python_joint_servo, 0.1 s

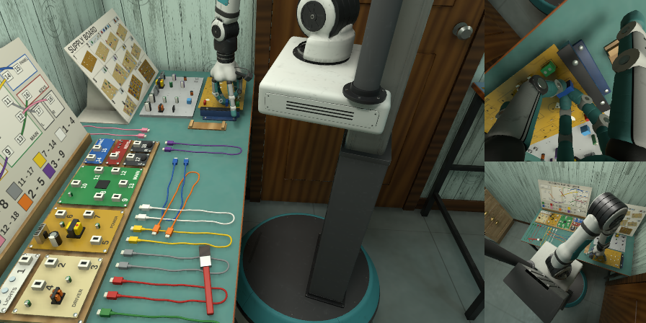R joints 25 36 133 1 12 -42, 381 -148 831, -1 1 -100, 96 28 0, 6, tips 0 -11 146, 99 -33 140, 6 9 146, -6 9 145, -91 -29 145. Torso joints 742. Base. Camera -31 914 1461, 24 -74 -62, -95 -32 1
arm.servo_j([0.436, 0.625, 2.323, 0.019, 0.201, -0.734])
arm.gripper.move(0.006)
arm.move_thumb(0.000, -0.011, 0.146)
arm.move_index(0.099, -0.033, 0.140)
arm.move_middle(0.006, 0.009, 0.146)
arm.move_ring(-0.006, 0.009, 0.145)
arm.move_little(-0.091, -0.029, 0.145)
torso.move(0.742)
base.move(0.000, 0.000, 0.000)

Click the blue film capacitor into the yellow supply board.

arm.servo_j([0.435, 0.631, 2.321, 0.020, 0.196, -0.734])
arm.gripper.move(0.000)
arm.move_thumb(0.000, 0.009, 0.131)
arm.move_index(0.100, -0.033, 0.140)
arm.move_middle(-0.003, -0.008, 0.134)
arm.move_ring(0.003, -0.007, 0.133)
arm.move_little(-0.090, -0.029, 0.145)
